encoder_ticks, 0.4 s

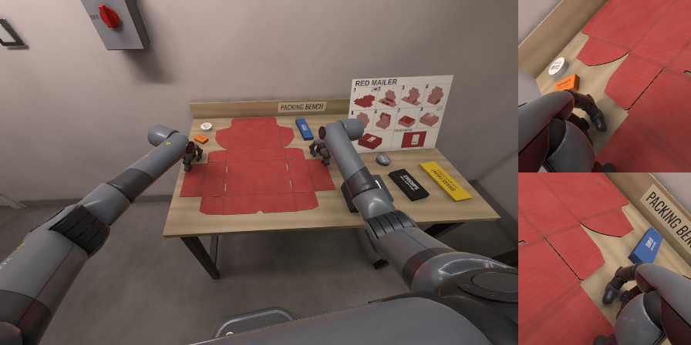R joints 29 26 -3 69 29 -70 -6, 659 -370 5, -16 -2 -99, 98 13 -16, 23, tips 17 19 108, 26 74 109, 6 44 75, -13 40 67. L joints 52 28 -50 57 50 -54 13, 723 161 6, -14 7 -99, -93 34 15, 24, tips 17 -19 108, 26 -74 109, 6 -44 75, -13 -40 67. Torso joints 668. Base. Head -10 50. Camera 127 -14 618, 63 -11 -77, -17 -98 0
2379,2339,2016,2828,2374,1255,1980,23,17,19,108,26,74,109,6,44,75,-13,40,67,2638,2365,1477,2691,2620,1433,2197,24,17,-19,108,26,-74,109,6,-44,75,-13,-40,67,668,0,0,2048,1934,2616

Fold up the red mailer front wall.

2378,2339,2016,2827,2373,1259,1980,23,17,19,108,26,74,109,6,44,75,-13,40,67,2639,2361,1476,2683,2620,1438,2194,24,17,-19,107,27,-73,109,6,-45,75,-13,-40,68,668,0,0,2048,1935,2616
